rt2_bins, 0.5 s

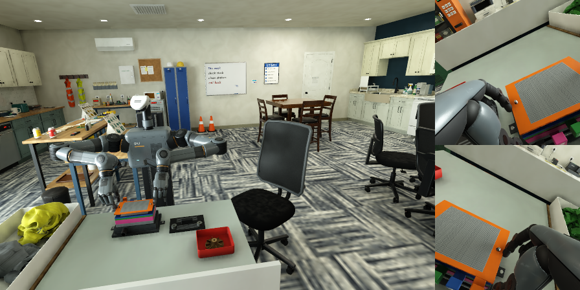R 528 -125 921, -12 19 -97, 98 -12 -14, 27, tips 17 17 124, 26 77 125, 6 44 75, -13 40 67. L 525 70 918, -5 -21 -98, -99 -10 8, 27, tips 17 -16 124, 26 -77 125, 6 -44 75, -13 -40 67. Base. Camera 1587 236 1491, -95 14 -28, 15 99 -4

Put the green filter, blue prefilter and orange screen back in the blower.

0 128 127 122 129 127 129 184 128 128 128 128 128 127 128 128 128 128 128 128 128 130 121 128 128 128 183 128 128 128 128 128 128 128 128 128 128 128 128 128 128 128
